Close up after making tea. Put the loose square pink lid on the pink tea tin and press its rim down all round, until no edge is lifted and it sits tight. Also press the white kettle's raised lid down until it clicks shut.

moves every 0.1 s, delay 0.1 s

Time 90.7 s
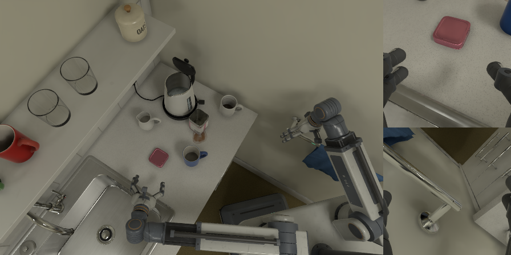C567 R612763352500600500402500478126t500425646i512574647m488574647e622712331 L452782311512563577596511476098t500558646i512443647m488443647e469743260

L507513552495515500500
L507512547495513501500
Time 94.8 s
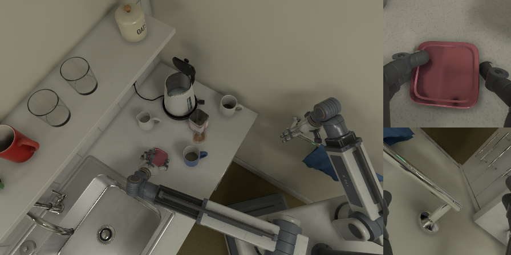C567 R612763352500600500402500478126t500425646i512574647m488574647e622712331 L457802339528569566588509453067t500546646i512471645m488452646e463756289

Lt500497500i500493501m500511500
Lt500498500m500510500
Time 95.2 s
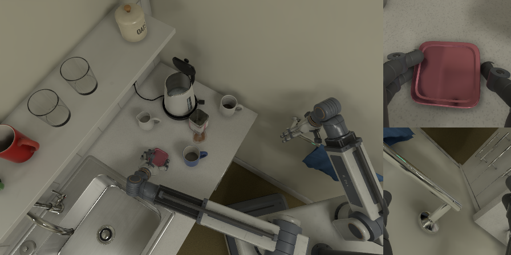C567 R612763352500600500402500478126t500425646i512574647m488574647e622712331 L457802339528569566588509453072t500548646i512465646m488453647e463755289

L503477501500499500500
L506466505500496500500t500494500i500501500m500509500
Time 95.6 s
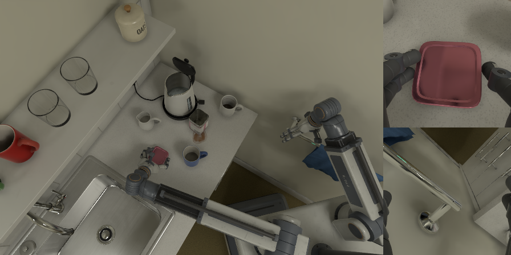C567 R612763352500600500402500478126t500425646i512574647m488574647e622712331 L458792340526570567590509457073t500549645i512463646m488454647e467746290

L525470521501482500500t500491500
L526474523501481500500t500493500i500500499m500509500
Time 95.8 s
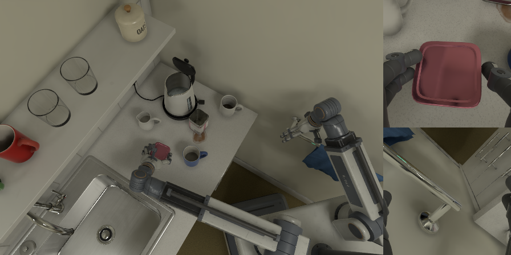C567 R612763352500600500402500478126t500425646i512574647m488574647e622712331 L462785344518570569594509468072t500548646i512465646m488454647e477741292

L526476522501480500500t500495500i500498500m500509500
L526477522500480500500t500497500m500508500
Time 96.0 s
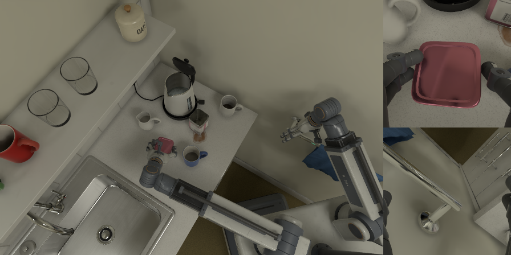C567 R612763352500600500402500478126t500425646i512574647m488574647e622712331 L467780349508570571598509481071t500548646i512465646m488454647e487737294

L526479522501480500500i500497501m500507500
L526481522501481500500
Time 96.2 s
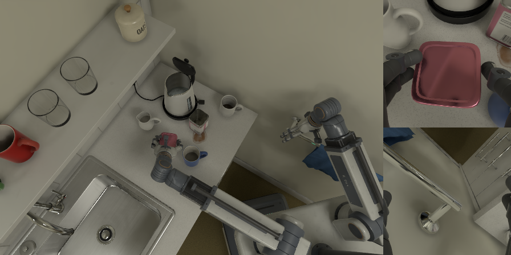C567 R612763352500600500402500478126t500425646i512574647m488574647e622712331 L472776353497570571599509495073t500549646i512464646m488454647e497734297

L525483522501481500500t500495500i500499500m500509500
L525485523500480499500t500493500i500502500m500510500
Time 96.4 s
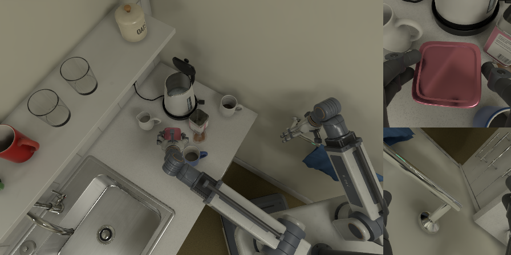C567 R612763352500600500402500478126t500425646i512574647m488574647e622712331 L477772358488570571599509509074t500549645i512463647m488454647e506732300

L524487524500480499500t500492500i500503499m500511499
L525490525500480500500
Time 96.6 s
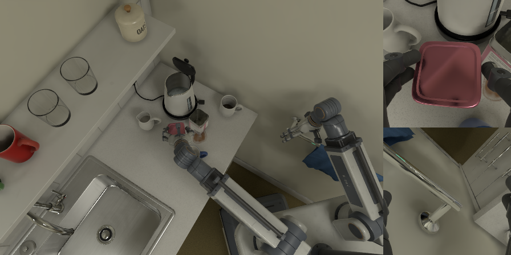C567 R612763352500600500402500478126t500425646i512574647m488574647e622712331 L481770363478570568597509523073t500549645i512463647m488454647e515730305

L526492524501481500500t500493500m500510500
L528493522501481500500t500494500i500499500m500508500
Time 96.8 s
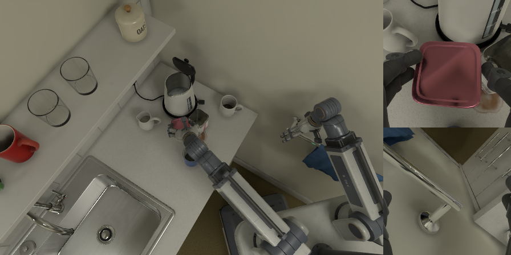C567 R612763352500600500402500478126t500425646i512574647m488574647e622712331 L486768368468570564593509536072t500549645i512465646m488454647e523729311

L531495518501480499500t500496500i500498501
L534497514500480499500i500497501m500507500
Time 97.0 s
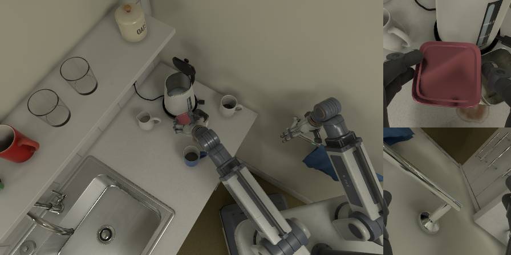C567 R612763352500600500402500478126t500425646i512574647m488574647e622712331 L492767372460570560587509548072t500549645i512465646m488454647e532728316

L536499509500480500500t500497500
L537500505500480500500t500496500i500499500
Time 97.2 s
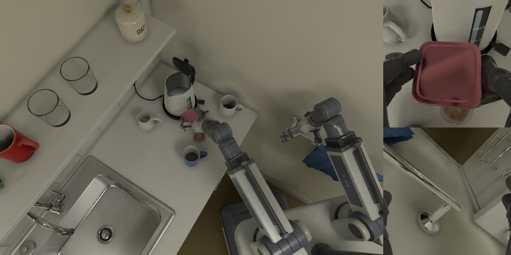C567 R612763352500600500402500478126t500425646i512574647m488574647e622712331 L499767375452570553580509560073t500549645i512463647m488454647e541728321

L536501501500481499500t500494500i500501499m500509499
L533501498500483499500t500493500
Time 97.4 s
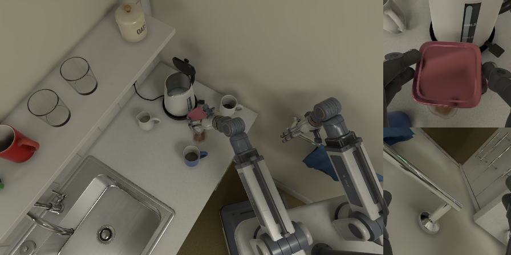C567 R612763352500600500402500478126t500425646i512574647m488574647e622712331 L506767375445570546570509571074t500549645i512463647m488454647e550728325

L527501497500486500500i500502500m500510500
L520501497500490500500m500508500
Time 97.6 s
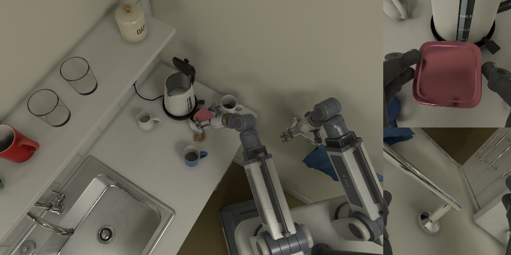C567 R612763352500600500402500478126t500425646i512574647m488574647e622712331 L513767375440570539562509578073t500549645i512464646m488455646e556729327

L512500498500494500500t500495500i500499500
Lt500496500i500498500m500507500
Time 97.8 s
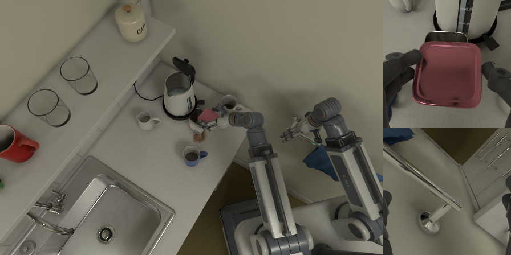C567 R612763352500600500402500478126t500425646i512574647m488574647e622712331 L516768374437569535557509582072t500549645i512464646m488454647e559729328

L501499499500499499500t500497500
Li500498500m500506500
